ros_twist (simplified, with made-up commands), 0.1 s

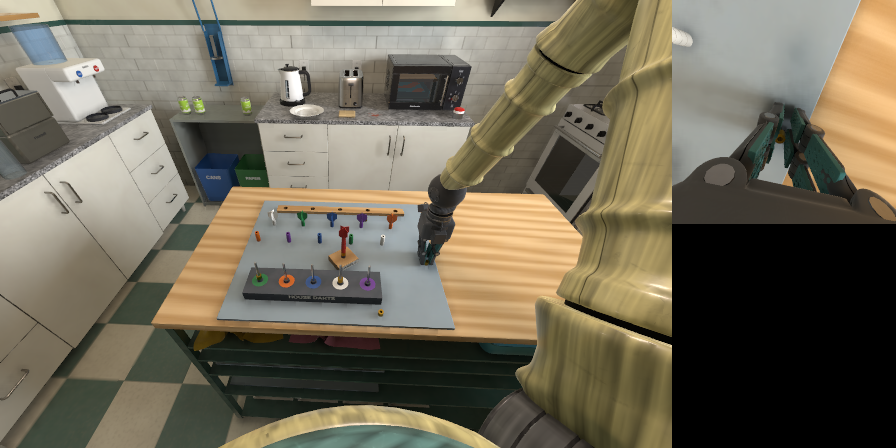R 537 -494 29, 0 0 -100, -41 -91 0, 12. Base. Head -23 41. Camera 128 -33 635, 70 -29 -66, -38 -92 0

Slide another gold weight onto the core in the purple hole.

twist: {linear: {x: -0.007, y: -0.003, z: 0.054}, angular: {x: 0.00, y: 0.00, z: 0.00}}
gripper: {position: 0.000}
cmd_vel: {linear: {x: 0.000, y: 0.000}, angular: {z: 0.00}}
head: {pan: 0.00, tilt: 0.00}
